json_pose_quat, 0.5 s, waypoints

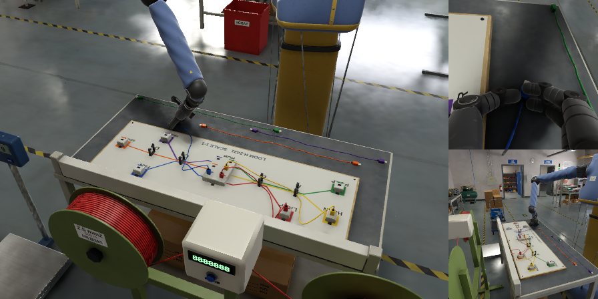R 426 -658 13, -29 -50 -81, -92 39 9, 5, tips 0 -15 158, 15 7 158, -15 16 160. Base. Camera 1975 -197 1184, -76 -10 -64, -13 99 0
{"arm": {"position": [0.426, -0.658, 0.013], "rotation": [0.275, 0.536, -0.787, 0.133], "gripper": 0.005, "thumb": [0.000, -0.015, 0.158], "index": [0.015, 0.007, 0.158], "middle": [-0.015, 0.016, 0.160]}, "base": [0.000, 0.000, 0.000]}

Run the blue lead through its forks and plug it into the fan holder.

{"arm": {"position": [0.426, -0.658, 0.012], "gripper": 0.000, "thumb": [0.000, -0.009, 0.155], "index": [0.015, 0.005, 0.157], "middle": [-0.015, 0.008, 0.157]}}
